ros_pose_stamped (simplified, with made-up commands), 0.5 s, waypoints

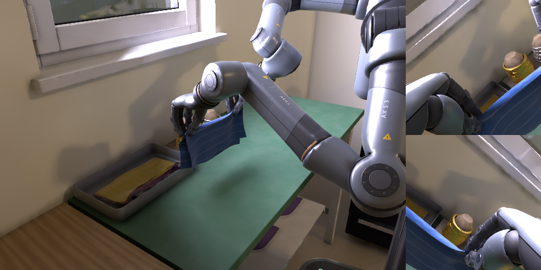R 444 88 978, 20 -6 -98, 94 -27 21, 0, tips 17 43 123, 24 57 126, 6 56 125, -13 48 121. L 496 271 978, 18 -8 -98, -91 35 -20, 0, tips 15 -43 124, 24 -57 125, 6 -58 126, -13 -49 121. Base. Camera 94 965 1344, 42 -80 -43, -89 -45 -3
right_pose: {position: {x: 0.4442, y: 0.0882, z: 0.9778}, orientation: {x: 0.794, y: 0.599, z: 0.061, w: 0.083}}
right_gripper: {position: 0.0000}
right_thumb: {thumb_x: 0.0172, thumb_y: 0.0432, thumb_z: 0.1235}
right_index: {index_x: 0.0244, index_y: 0.0574, index_z: 0.1259}
right_middle: {middle_x: 0.0056, middle_y: 0.0558, middle_z: 0.1251}
right_ring: {ring_x: -0.0127, ring_y: 0.0482, ring_z: 0.1214}
left_pose: {position: {x: 0.4955, y: 0.2711, z: 0.9776}, orientation: {x: -0.562, y: 0.821, z: -0.085, w: 0.054}}
left_gripper: {position: 0.0000}
left_thumb: {thumb_x: 0.0146, thumb_y: -0.0433, thumb_z: 0.1235}
left_index: {index_x: 0.0244, index_y: -0.0571, index_z: 0.1252}
left_middle: {middle_x: 0.0056, middle_y: -0.0577, middle_z: 0.1255}
left_ring: {ring_x: -0.0128, ring_y: -0.0495, ring_z: 0.1212}
base: {forward: 0.0000, left: 0.0000, turn_left: 0.000}

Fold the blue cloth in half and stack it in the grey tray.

right_pose: {position: {x: 0.4442, y: 0.0854, z: 0.9766}, orientation: {x: 0.795, y: 0.598, z: 0.060, w: 0.084}}
right_gripper: {position: 0.0005}
right_thumb: {thumb_x: 0.0231, thumb_y: 0.0818, thumb_z: 0.1004}
right_index: {index_x: 0.0224, index_y: 0.0301, index_z: 0.1129}
right_middle: {middle_x: 0.0056, middle_y: 0.0426, middle_z: 0.1185}
right_ring: {ring_x: -0.0130, ring_y: 0.0487, ring_z: 0.1210}
left_pose: {position: {x: 0.4958, y: 0.2712, z: 0.9784}, orientation: {x: -0.563, y: 0.820, z: -0.084, w: 0.055}}
left_thumb: {thumb_x: 0.0229, thumb_y: -0.0823, thumb_z: 0.1003}
left_index: {index_x: 0.0226, index_y: -0.0321, index_z: 0.1131}
left_middle: {middle_x: 0.0056, middle_y: -0.0428, middle_z: 0.1179}
left_ring: {ring_x: -0.0123, ring_y: -0.0495, ring_z: 0.1212}
base: {forward: 0.0072, left: 0.0004, turn_left: 0.095}
